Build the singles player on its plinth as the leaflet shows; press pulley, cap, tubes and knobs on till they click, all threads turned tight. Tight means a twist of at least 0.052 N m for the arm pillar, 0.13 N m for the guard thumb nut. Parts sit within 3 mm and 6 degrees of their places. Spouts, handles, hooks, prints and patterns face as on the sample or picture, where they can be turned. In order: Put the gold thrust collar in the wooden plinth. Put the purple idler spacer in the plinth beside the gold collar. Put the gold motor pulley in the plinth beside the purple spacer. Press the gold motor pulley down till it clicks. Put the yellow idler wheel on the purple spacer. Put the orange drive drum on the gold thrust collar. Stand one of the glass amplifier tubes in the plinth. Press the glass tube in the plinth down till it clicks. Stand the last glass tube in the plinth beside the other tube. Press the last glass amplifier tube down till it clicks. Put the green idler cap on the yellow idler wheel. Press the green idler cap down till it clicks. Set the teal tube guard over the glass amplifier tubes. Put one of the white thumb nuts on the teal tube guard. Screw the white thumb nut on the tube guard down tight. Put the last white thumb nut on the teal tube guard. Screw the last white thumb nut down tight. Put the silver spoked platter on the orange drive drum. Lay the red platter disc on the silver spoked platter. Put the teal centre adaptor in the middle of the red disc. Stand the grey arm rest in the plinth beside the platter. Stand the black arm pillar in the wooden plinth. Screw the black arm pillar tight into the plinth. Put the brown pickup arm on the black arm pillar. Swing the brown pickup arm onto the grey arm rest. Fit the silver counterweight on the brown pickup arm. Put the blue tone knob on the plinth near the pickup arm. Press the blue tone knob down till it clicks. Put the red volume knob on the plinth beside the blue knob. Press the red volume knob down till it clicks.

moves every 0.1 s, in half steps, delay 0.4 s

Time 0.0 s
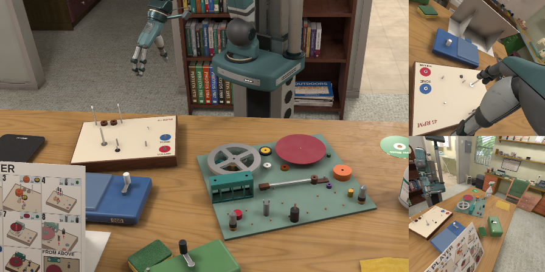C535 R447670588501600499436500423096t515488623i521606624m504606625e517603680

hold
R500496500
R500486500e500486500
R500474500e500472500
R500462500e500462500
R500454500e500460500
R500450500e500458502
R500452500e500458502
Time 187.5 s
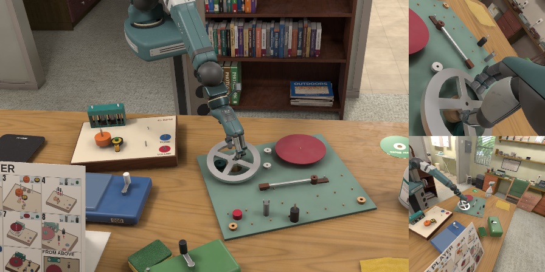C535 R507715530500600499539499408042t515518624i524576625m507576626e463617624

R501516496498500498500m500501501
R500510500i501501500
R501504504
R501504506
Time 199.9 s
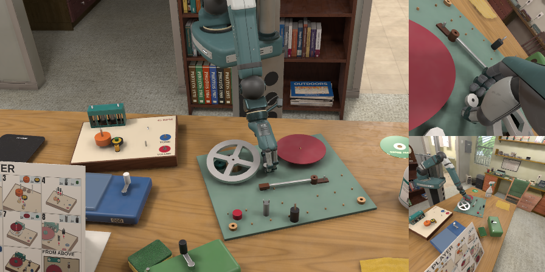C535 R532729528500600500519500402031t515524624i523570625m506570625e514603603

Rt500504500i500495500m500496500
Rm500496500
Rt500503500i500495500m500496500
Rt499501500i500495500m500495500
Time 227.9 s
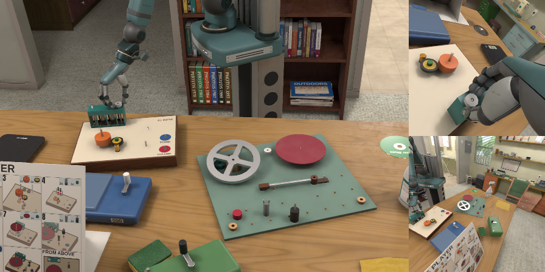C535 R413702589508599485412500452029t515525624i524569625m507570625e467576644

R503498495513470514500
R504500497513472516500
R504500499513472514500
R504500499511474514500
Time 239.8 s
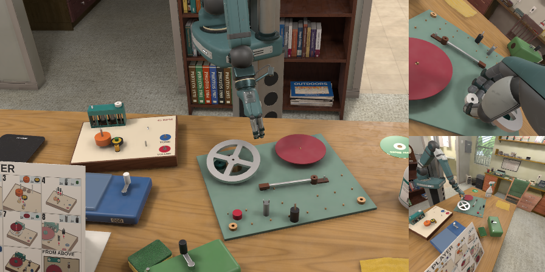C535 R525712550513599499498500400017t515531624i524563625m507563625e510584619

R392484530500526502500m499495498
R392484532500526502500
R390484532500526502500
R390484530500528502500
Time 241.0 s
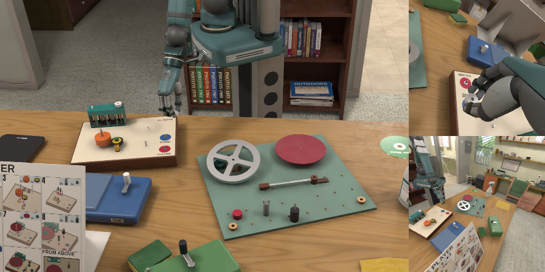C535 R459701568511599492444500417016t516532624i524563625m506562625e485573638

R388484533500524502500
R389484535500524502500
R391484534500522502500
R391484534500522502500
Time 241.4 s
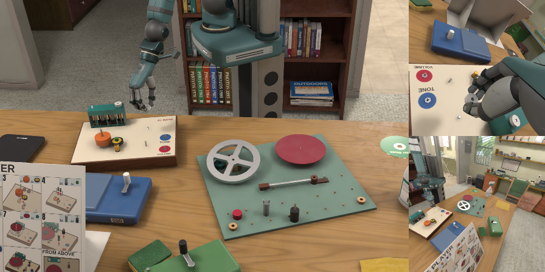C535 R437697575510599491429500430016t516532624i524563625m506562625e479573642

R393484534500520500500
R398492533500518500500
R406504529500516502500
R429518522500512502500
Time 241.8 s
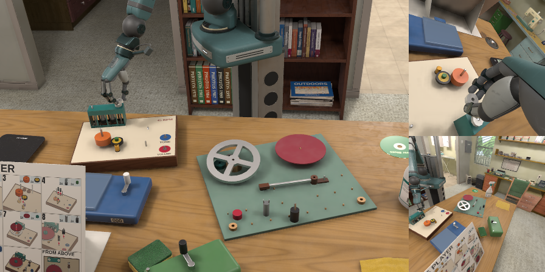C535 R414694581508599489418500443016t514532624i523563625m506563625e472574645

R462532514
R485530507t501508498i500496499
R495514505t501506499i500497500m501496499
hold
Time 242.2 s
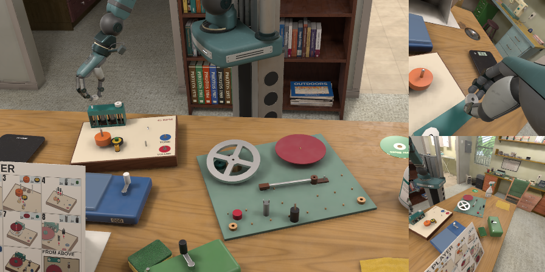C535 R393693587506599489411500454016t514532624i523563625m506563625e464577646

R500500502
Rt500507498
hold
R502500502
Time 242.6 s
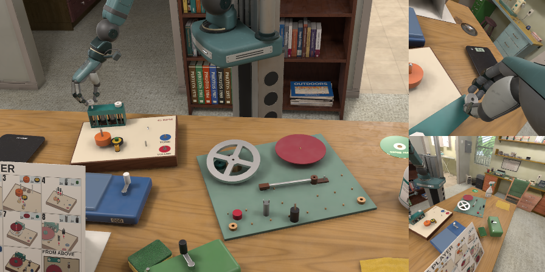C535 R390698588505599489410500456017t515531625i524563625m507563626e459580644

hold
hold
R500502500
R500508500
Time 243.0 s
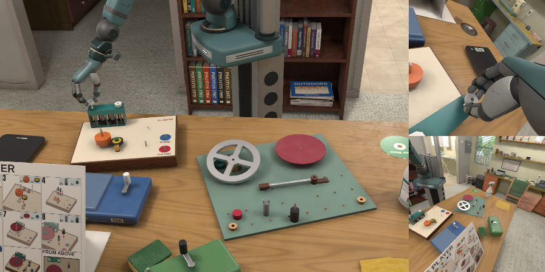C535 R390698588505599489410500456017t515531625i524563625m507563626e459580644

R500514500
R500518500
R500514500
hold
hold
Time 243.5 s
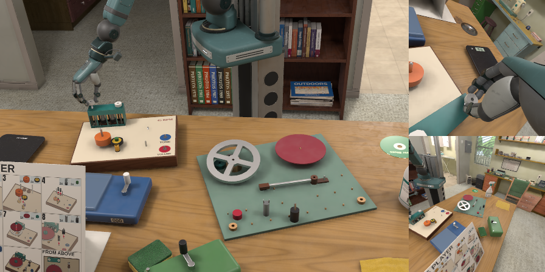C535 R391699588505599489410500456017t515531625i524563625m507563626e459581644

Rt501506499m499497499
Rt500502500i500499500m500499500
Rt500499500i500501500m500501500
Rt500497500i500503500m501503500
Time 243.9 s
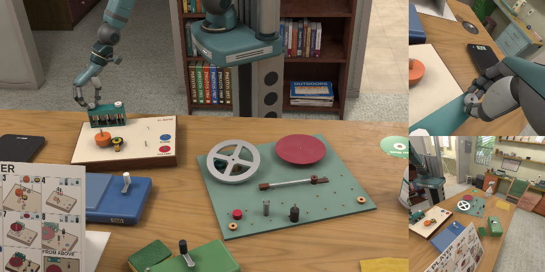C535 R391701588505599489410500456017t515531625i524563626m507563626e457582643

R500502500t500496500i500504500m500504500
hold
Ri500501500m500502500
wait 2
R500502498504494501500
R500506498509488504500
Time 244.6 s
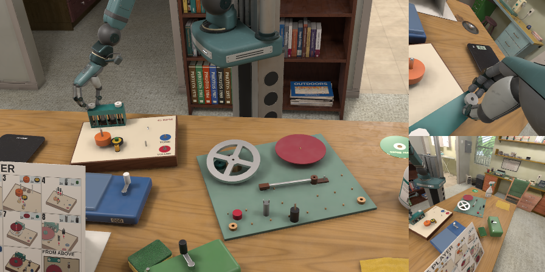C535 R391702588505599489410500456025t515527625i524567626m507567626e457582643

R500504498512480508500
R502502498512476510500t500497500i500503500m499503500
R502496498505482513500
R502492500497492515500
R495492497494496511500
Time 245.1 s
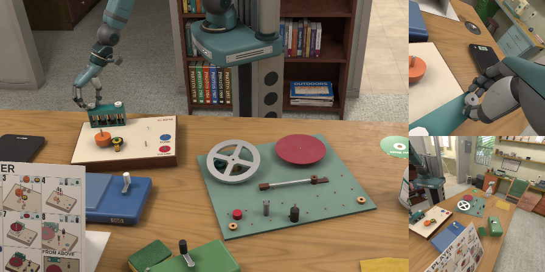C535 R390702588504600492412500452026t515526625i524567626m507567626e457582642

R490496492
R493502483
R498502480500498500500
R498500478500496500500t501503499
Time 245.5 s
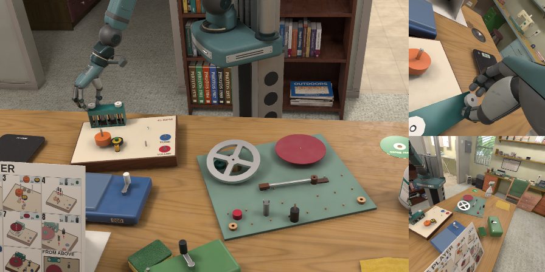C535 R390702588496600496419494441031t515524625i524570626m506570626e458582642

R493502477t501505499
R488504480t501507499
R481502486t499509498
R478502492t498509498
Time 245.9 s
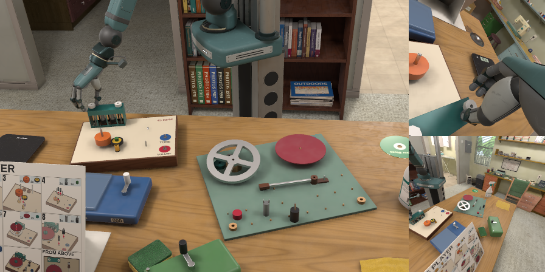C535 R389701585493600495420492440036t514519625i524570626m506570626e457583641

R478502500498502502500t496506499
R479502508498504500500t494503500
R482502514500504500500t494499500
R489502516t495497500
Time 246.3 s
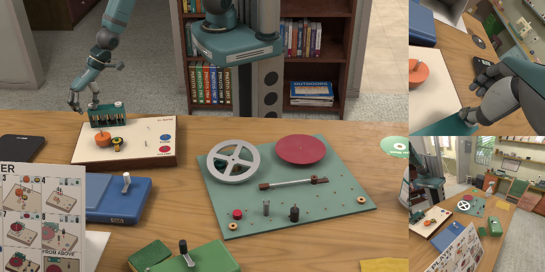C535 R387702581494600495421492439033t519522625i524570626m506570626e456585639

R496500519500504500500t497495501
R502498522t498494501
R508498521500502500500t499493501
R515500515t501493501
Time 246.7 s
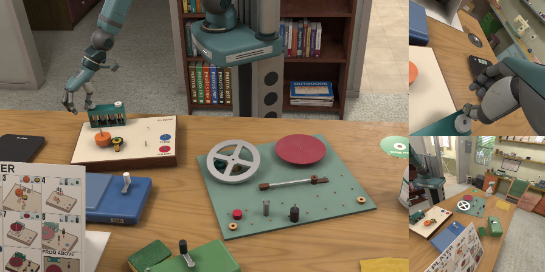C535 R383702582493600495420491441026t515529623i524570626m506570626e454586640

R520500510t502494501
R521498502500498500500t503494501
R522498496500496500500t505496501
R518500488500496500500t506499501
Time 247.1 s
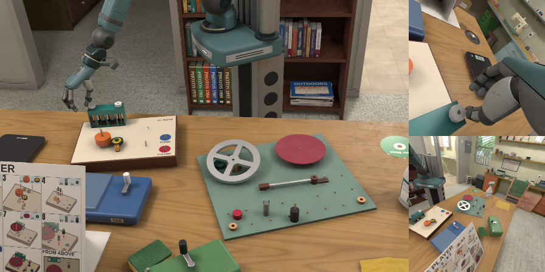C535 R383702586493600495418491443028t512527623i524570626m506570626e454585641

R513500483500496500500t506501501
R506500480500496500500t505503500
R502502479t504505500
R494502481500498500500t502506499
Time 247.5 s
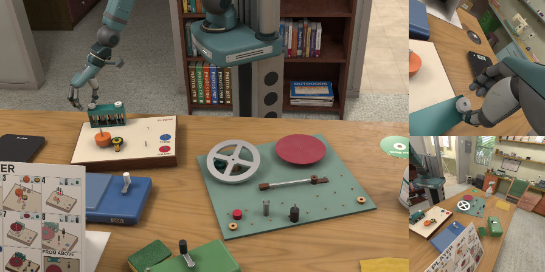C535 R387701587493600495419491442036t512519624i524570626m506570626e456583642

R488502482t500506499
R481500487t499506499
R478502494t497506499
R478502502500502500500t495505499
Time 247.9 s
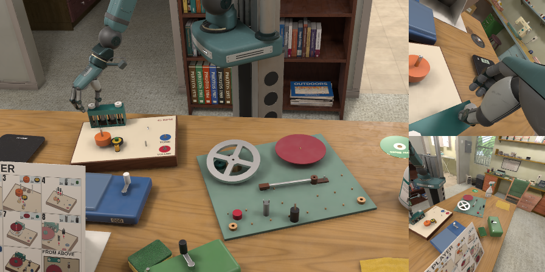C535 R389702583493600495421491439037t517518625i524570626m506570626e457583640

R482502510500504500500t494502499
R485500515500504500500t494499500
R489502518500504500500t495497500
R496500521500504500500t496495501
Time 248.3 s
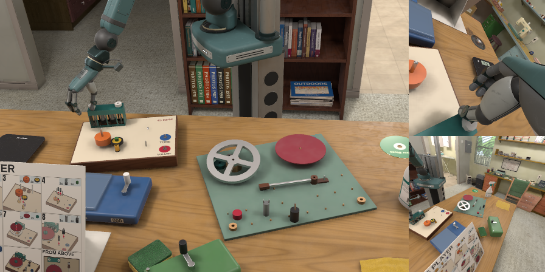C535 R386702580493600495421491439031t521524624i524570626m506570626e455585639

R502500522t497494501
R510500520t498493501
R515498515t500493501
R520498508t501494501
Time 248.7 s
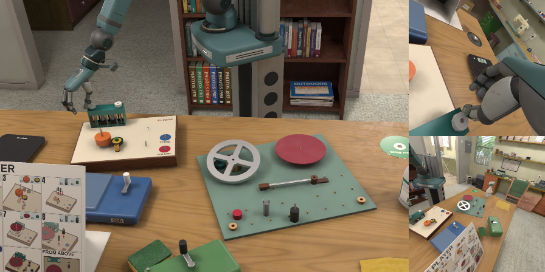C535 R382702583493600495419492442026t515529623i524570626m506570626e454586640

R523498502t503495501
R521498494500498500500t504497501
R518498490500496500500t505499501
R511500492t505502500
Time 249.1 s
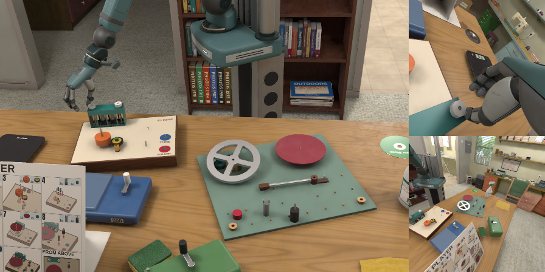C535 R384702587493600495419492443031t511525624i524570626m506570626e455584642

hold
Rt503504500
R498500500
Rt502505500
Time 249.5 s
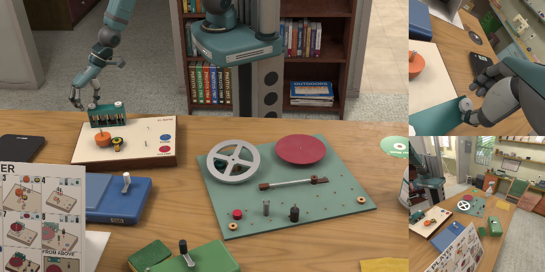C535 R388701587493600495420492441037t513519625i524570626m506570626e457583642

Rt502506499
R500500498t501506499
R500500492t501507499
R502500487500498500500t500507499
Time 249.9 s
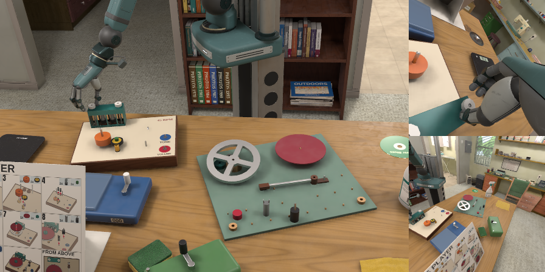C535 R389702586493600495420492441036t516519625i524570626m506570626e457583642

R501500484500496502500t500507498
R498500482t499508498
R494500483
R491500487500500500500t498508499
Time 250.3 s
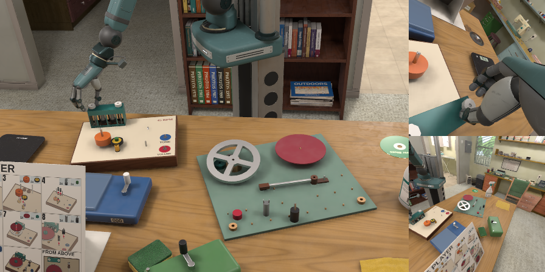C535 R389702585494600495420492441035t517520625i524570626m506570626e457583641

R494500493t497508499
Rt496506499
Rt495505499
Rt495504499
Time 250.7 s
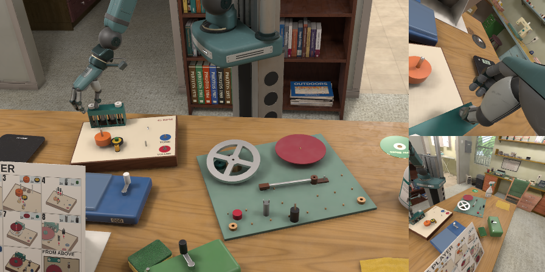C535 R389702583493600495421492439033t518522624i524570626m506570626e457584640

R496500499
R491500496t495503499
R484500493t494503499
R483500495
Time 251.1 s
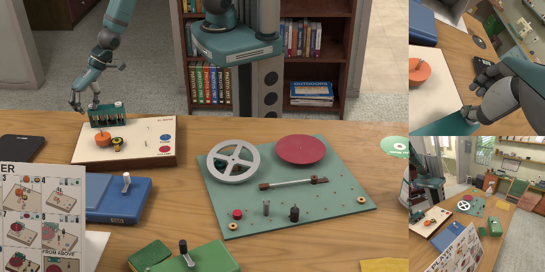C535 R389702582494600495421492439030t518525624i524570626m506570626e457584640

R481502498t493504499
R480502502500502500500t492506499
R480502504
R486502501498500502500t488509498
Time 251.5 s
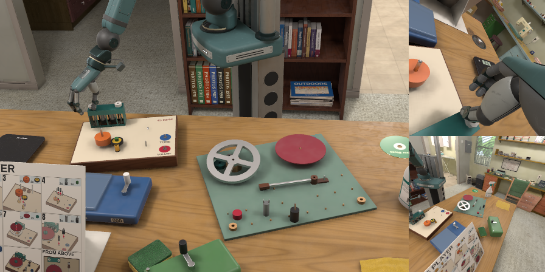C535 R387702581494600495421492439032t517523624i524570626m506570626e456585639

Rt485511498
Rt483513497
Rt482514497
Rt481515496
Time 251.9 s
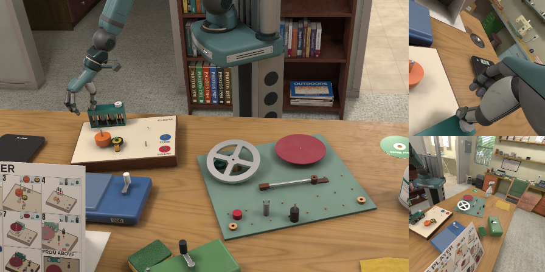C535 R385702581494600495420492441037t523518625i524570626m506570626e455586639

R494502499t479514496
Rt480510496
R507500494t499498501
R521498482500494500500t510492503
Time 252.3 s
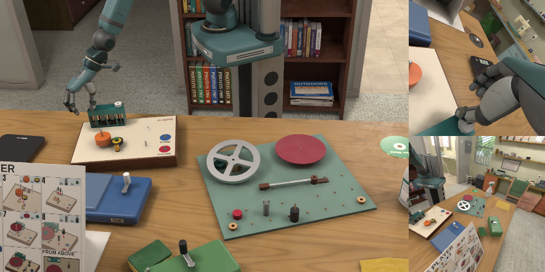C535 R384702581494600495420492441036t523520625i524570626m506570626e454586639

R529498480500494500500t512491503
R532500496500496500500t509493502
R529500513
R524500526
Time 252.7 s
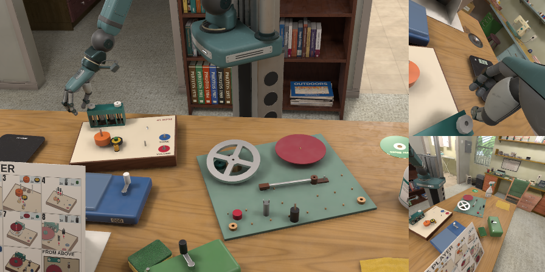C535 R383702581493600494420491441022t503533621i524570626m506570626e454586639

R513500534500504500500t500499500
R499500537502506500500
R492500532504504497500t500502500i500498500m500498500
R495502517511496496500
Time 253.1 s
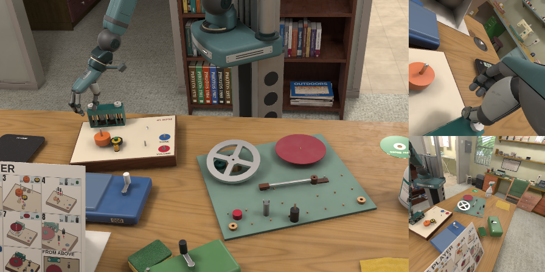C535 R390702580493600494422491438031t515524625i524570626m506570626e457584639

R496500503516486497500
R500500498519478502500
R502500498518474507500
R504502499515474511500
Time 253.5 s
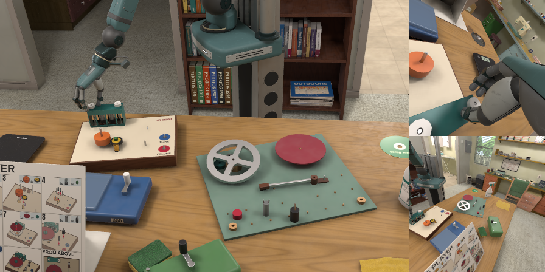C535 R391702587494600496420492440031t515523625i524570626m506570626e458582642

R502502498511476512500
R502500498508482511500
R502500500505490505500
R500500502502496502500
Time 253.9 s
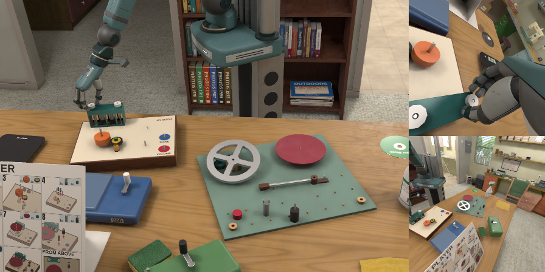C535 R391702588492599508430500429028t516525625i524568626m506568626e458582641

R500500500
hold
Rt500505500i500494500m500494500
hold
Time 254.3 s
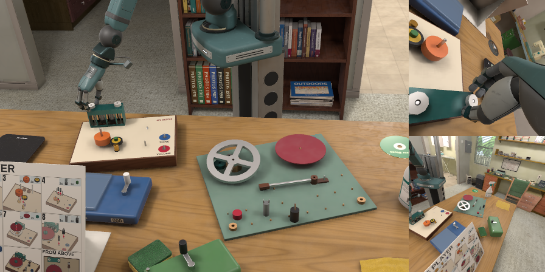C535 R391702588483598512440500420028t516525625i524568626m506568626e458582641

Rt499505500i500494500m500494500
Ri500494500m500494500
Rt500510497i499494498m500495497
Rt502523491i498488495m500489494
Rt504535484i497484493m499484491
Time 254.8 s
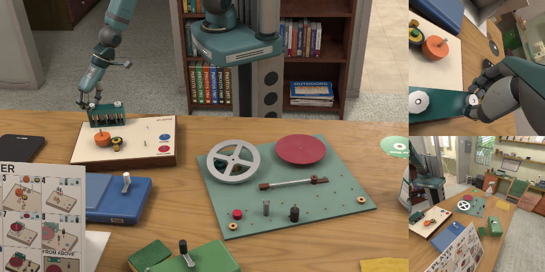C535 R391702588483598513440500420021t516528625i524564626m506564626e458582641

Rt503531487i497487495
Rt503532485i497486494m499483491
Ri497488495
Rt503533485i497487495m500481491
hold
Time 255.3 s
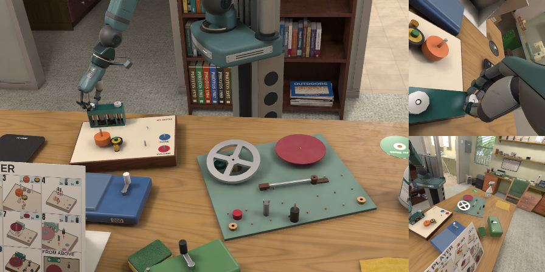C535 R391702588483598512440500420012t517533624i524558624m506562625e458582641

R496498501498502500500
R496498503495508497500
R495498503492514491500
R495498503492520489500
R495498503489522488500
R493498506487524488500
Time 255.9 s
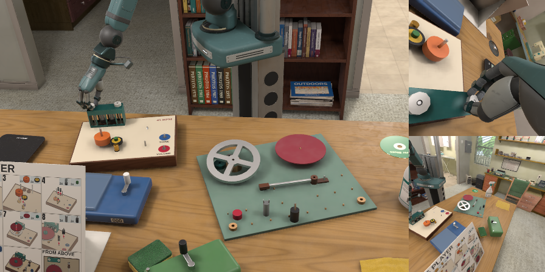C535 R391702587484598512440500420012t516533624i523557624m505562625e458582641

R493498506487524488500
R495498505488524490500
R495500507488524490500
R495500507486524491500
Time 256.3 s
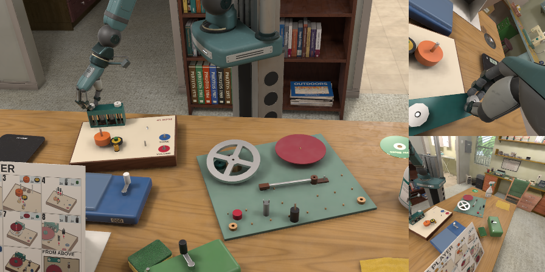C535 R391702587493600507429500430012t515533624i523557624m505562626e458583641

R495500507486524491500
R495500507486524491500
R496500509486524491500
R498500509486524491500
